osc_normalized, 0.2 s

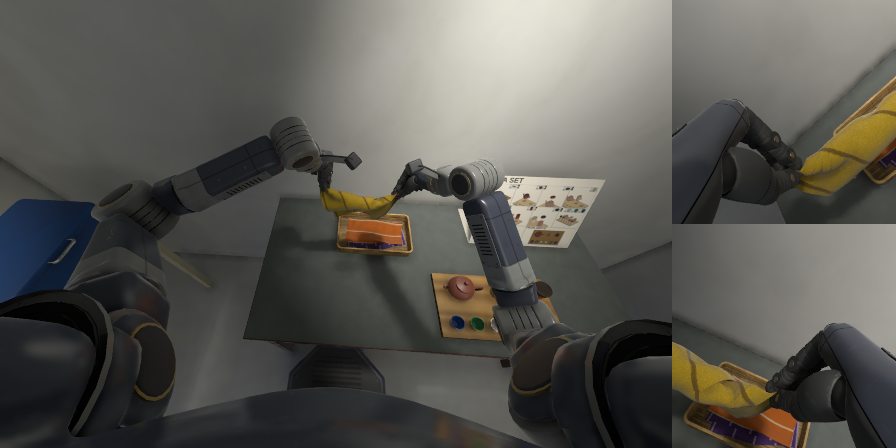R 537 -149 392, 4 35 -93, 100 1 5, 0, tips 13 40 125, 24 48 125, 5 49 126, -10 43 56, -22 42 51. L 537 56 419, 0 1 -100, -98 19 1, 0, tips 15 -38 125, 23 -47 125, 6 -47 126, -10 -43 56, -22 -41 51. Base. Head 3 56. Camera 103 3 870, 56 3 -83, 5 -100 0

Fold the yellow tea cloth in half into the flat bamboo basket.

[0.006, -0.003, 0.045, -0.129, -0.006, 0.085, 1.00, 0.000, 0.000, 0.000, 0.000, 0.000, 0.000, 0.000, 0.000, 0.000, 0.000, 0.000, 0.000, 0.000, 0.000, 0.000, 0.010, -0.002, -0.003, 0.002, -0.012, -0.036, 1.00, 0.000, 0.000, 0.000, 0.000, 0.000, 0.000, 0.000, 0.000, 0.000, 0.000, 0.000, 0.000, 0.000, 0.000, 0.000, 0.000, 0.000, 0.000, 0.000, 0.000]
